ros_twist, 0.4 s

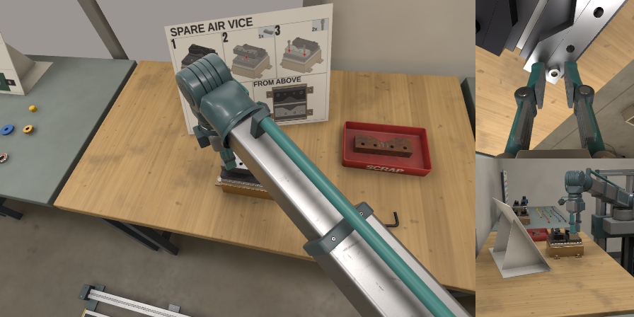R 643 -475 123, 0 1 -100, -59 81 1, 21. Base. Camera 480 -184 638, 23 -48 -84, -96 -24 -12

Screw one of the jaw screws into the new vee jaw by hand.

twist: {linear: {x: 0.000, y: 0.000, z: 0.000}, angular: {x: 0.00, y: 0.00, z: 1.94}}
gripper: {position: 0.021}
cmd_vel: {linear: {x: 0.000, y: 0.000}, angular: {z: 0.000}}
